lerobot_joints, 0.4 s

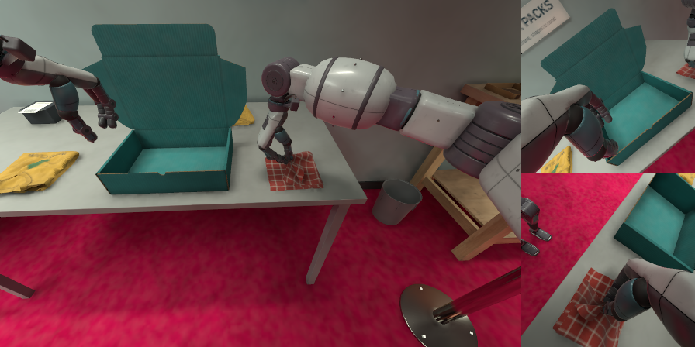R joints 117 33 -82 87 85 -92 -34, 775 -141 75, -3 -57 -82, 4 82 -57, 0, tips 18 51 153, 25 68 155, 6 68 154. L joints 122 71 -71 115 76 -75 34, 712 336 248, 1 0 -100, -98 18 -1, 39, tips 21 -28 154, 30 -88 155, 6 -88 154. Torso joints 333. Base. Head -5 42. Camera 247 -7 489, 74 -7 -67, -9 -100 0
{"right_j1.pos": 117.1, "right_j2.pos": 33.3, "right_j3.pos": -81.9, "right_j4.pos": 87.4, "right_j5.pos": 85.5, "right_j6.pos": -92.3, "right_j7.pos": -33.7, "right_grip.pos": 0, "right_thumb_x.pos": 18.2, "right_thumb_y.pos": 51.0, "right_thumb_z.pos": 153.2, "right_index_x.pos": 25.2, "right_index_y.pos": 67.8, "right_index_z.pos": 155.4, "right_middle_x.pos": 6.0, "right_middle_y.pos": 68.3, "right_middle_z.pos": 154.1, "left_j1.pos": 121.9, "left_j2.pos": 71.1, "left_j3.pos": -70.9, "left_j4.pos": 115.3, "left_j5.pos": 76.2, "left_j6.pos": -74.9, "left_j7.pos": 34.3, "left_grip.pos": 33, "left_thumb_x.pos": 21.1, "left_thumb_y.pos": -28.2, "left_thumb_z.pos": 153.6, "left_index_x.pos": 30.2, "left_index_y.pos": -87.8, "left_index_z.pos": 154.6, "left_middle_x.pos": 5.6, "left_middle_y.pos": -88.0, "left_middle_z.pos": 154.4, "t1.pos": 333.2, "forward.pos": 0.0, "left.pos": 0.0, "turn_left.pos": 0.0, "pan.pos": -5.1, "tilt.pos": 42.1}

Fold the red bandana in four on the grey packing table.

{"right_j1.pos": 116.7, "right_j2.pos": 31.4, "right_j3.pos": -83.0, "right_j4.pos": 86.6, "right_j5.pos": 83.9, "right_j6.pos": -92.8, "right_j7.pos": -32.6, "right_grip.pos": 0, "right_thumb_x.pos": 24.6, "right_thumb_y.pos": 80.2, "right_thumb_z.pos": 140.1, "right_index_x.pos": 28.9, "right_index_y.pos": 45.0, "right_index_z.pos": 145.9, "right_middle_x.pos": 6.6, "right_middle_y.pos": 59.3, "right_middle_z.pos": 149.9, "left_j1.pos": 121.9, "left_j2.pos": 71.1, "left_j3.pos": -70.9, "left_j4.pos": 115.3, "left_j5.pos": 76.3, "left_j6.pos": -74.9, "left_j7.pos": 34.3, "left_grip.pos": 33, "left_thumb_x.pos": 21.2, "left_thumb_y.pos": -28.2, "left_thumb_z.pos": 153.7, "left_index_x.pos": 30.2, "left_index_y.pos": -87.5, "left_index_z.pos": 154.6, "left_middle_x.pos": 5.7, "left_middle_y.pos": -87.7, "left_middle_z.pos": 154.4, "t1.pos": 333.1, "forward.pos": -0.1, "left.pos": 0.1, "turn_left.pos": 0.0, "pan.pos": -5.2, "tilt.pos": 41.9}
